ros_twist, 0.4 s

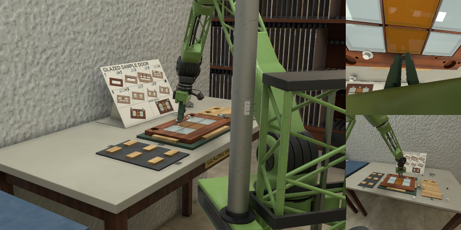R 755 126 31, 6 12 -99, -88 48 0, 12. Base. Camera -910 575 497, 94 -23 -25, -24 -97 0

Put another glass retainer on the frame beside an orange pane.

twist: {linear: {x: -0.003, y: -0.002, z: 0.002}, angular: {x: 0.00, y: 0.00, z: 0.00}}
gripper: {position: 0.000}
cmd_vel: {linear: {x: 0.000, y: 0.000}, angular: {z: 0.000}}
